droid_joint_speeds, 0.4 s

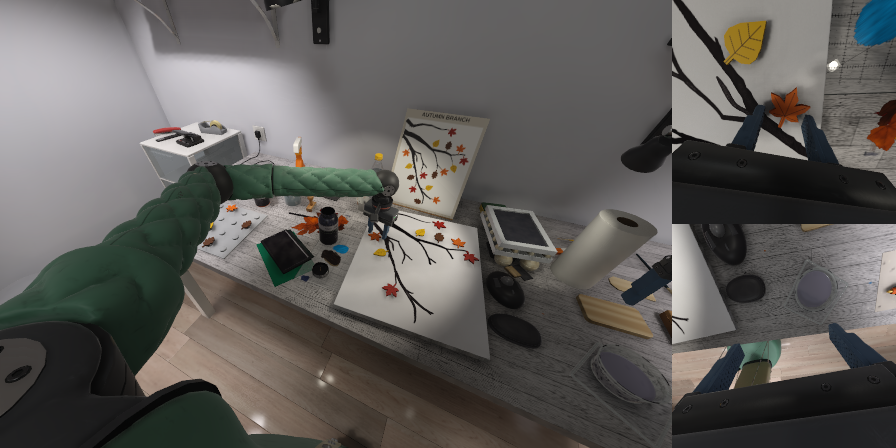R joints 125 83 -117 133 98 -93 50, 523 -424 1040, 0 0 -100, 0 -100 0, 110. L joints 77 36 -90 97 78 -83 -135, 790 111 799, 0 0 -100, 29 96 0, 48. Torso joints 630. Base. Head 21 41. Camera 141 27 1397, 70 27 -66, 35 -93 0

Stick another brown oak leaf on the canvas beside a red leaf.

[0.00, 0.00, 0.00, 0.00, 0.00, 0.00, 0.00, 0.00, 0.05, 0.18, 0.06, 0.30, 0.05, -0.11, 0.24, 0.59, 0.000, 0.000, 0.000, 0.000, 0.00, 0.00]
